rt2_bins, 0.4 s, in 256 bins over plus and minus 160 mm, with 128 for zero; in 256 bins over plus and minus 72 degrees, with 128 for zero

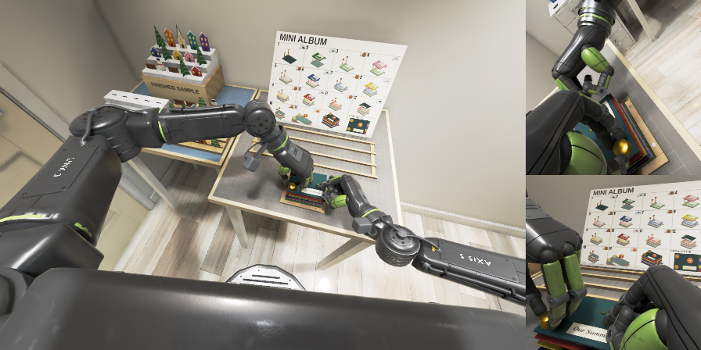R 378 -135 63, 38 65 -66, 91 -17 37, 0, tips 21 44 80, 17 51 125, 6 44 74, -10 40 66, -22 39 60. L 380 -55 74, 1 0 -100, 24 97 0, 13, tips 15 -32 123, 24 -62 125, 6 -58 123, -10 -40 60, -21 -40 54. Base. Head 5 57. Camera 91 5 547, 55 5 -83, 9 -100 0

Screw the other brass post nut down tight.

0 128 128 128 128 128 128 255 128 128 128 128 127 127 128 128 128 128 128 128 128 128 128 127 127 127 128 128 48 255 128 128 128 128 129 128 128 129 129 128 127 127 128 127 127 128 128 128 128 128
